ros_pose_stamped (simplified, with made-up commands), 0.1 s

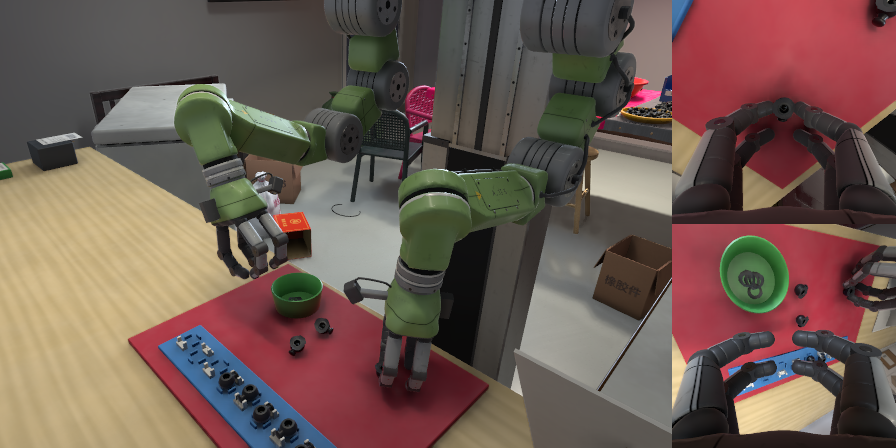R 462 -47 110, -1 43 -90, -1 90 44, 17, tips 18 -16 131, 18 16 130, -18 16 131, -18 -16 131. L 398 178 27, 7 -8 -99, -76 -65 0, 20, tips 18 18 147, 18 -18 147, -18 -19 147, -18 20 147. Base. Camera 808 474 508, -62 -64 -45, -72 70 0
right_pose: {position: {x: 0.4618, y: -0.0465, z: 0.1097}, orientation: {x: 0.007, y: -0.975, z: -0.223, w: 0.006}}
right_gripper: {position: 0.0167}
right_thumb: {thumb_x: 0.0181, thumb_y: -0.0164, thumb_z: 0.1306}
right_index: {index_x: 0.0184, index_y: 0.0162, index_z: 0.1305}
right_middle: {middle_x: -0.0184, middle_y: 0.0161, middle_z: 0.1308}
right_ring: {ring_x: -0.0184, ring_y: -0.0162, ring_z: 0.1306}
left_pose: {position: {x: 0.3980, y: 0.1777, z: 0.0269}, orientation: {x: 0.908, y: -0.416, z: 0.048, w: 0.022}}
left_gripper: {position: 0.0199}
left_thumb: {thumb_x: 0.0184, thumb_y: 0.0175, thumb_z: 0.1469}
left_index: {index_x: 0.0184, index_y: -0.0184, index_z: 0.1469}
left_middle: {middle_x: -0.0184, middle_y: -0.0189, middle_z: 0.1467}
left_ring: {ring_x: -0.0184, ring_y: 0.0197, ring_z: 0.1467}
base: {forward: 0.0000, left: 0.0000, turn_left: 0.000}

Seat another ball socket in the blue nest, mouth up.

right_pose: {position: {x: 0.4620, y: -0.0467, z: 0.1097}, orientation: {x: 0.007, y: -0.975, z: -0.223, w: 0.006}}
right_gripper: {position: 0.0174}
right_thumb: {thumb_x: 0.0181, thumb_y: -0.0163, thumb_z: 0.1307}
right_index: {index_x: 0.0184, index_y: 0.0163, index_z: 0.1305}
right_ring: {ring_x: -0.0184, ring_y: -0.0163, ring_z: 0.1306}
left_pose: {position: {x: 0.3982, y: 0.1775, z: 0.0254}, orientation: {x: 0.908, y: -0.416, z: 0.048, w: 0.022}}
left_gripper: {position: 0.0035}
left_thumb: {thumb_x: 0.0184, thumb_y: 0.0150, thumb_z: 0.1470}
left_index: {index_x: 0.0184, index_y: -0.0155, index_z: 0.1469}
left_middle: {middle_x: -0.0184, middle_y: -0.0146, middle_z: 0.1469}
left_ring: {ring_x: -0.0184, ring_y: 0.0146, ring_z: 0.1468}
base: {forward: 0.0000, left: 0.0002, turn_left: 0.000}
